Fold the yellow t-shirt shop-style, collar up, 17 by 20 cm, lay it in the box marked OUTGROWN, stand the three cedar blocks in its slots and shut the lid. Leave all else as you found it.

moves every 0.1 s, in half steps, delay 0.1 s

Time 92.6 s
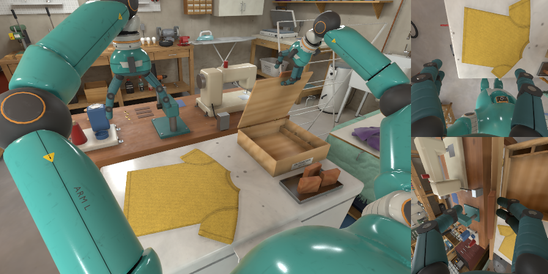C532 R572561465473578557532563429062t500460646i512539647m488539646e624557380 L456558379500600501594500534126t500575645i512426647m488426647e439536315

R481502543503500500500m500500501
R482504541504500501500
R482504539504500501500
R485504536
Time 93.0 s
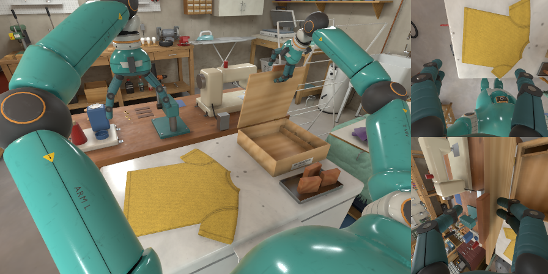C532 R568561474473576559531565431062t500460646i512539646m488539647e615556384 L456558379500600501594500534126t500575645i512426647m488426647e439536315

R486506531503500500500
R489506526
R492506520
R493504516501500501500
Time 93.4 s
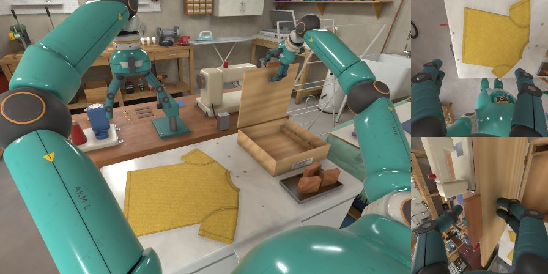C532 R565562481473575560531566432062t500460646i512539646m488539647e606556386 L456558379500600501594500534126t500575645i512426647m488426647e439536315

R493504513
R495502509
R497500506
hold
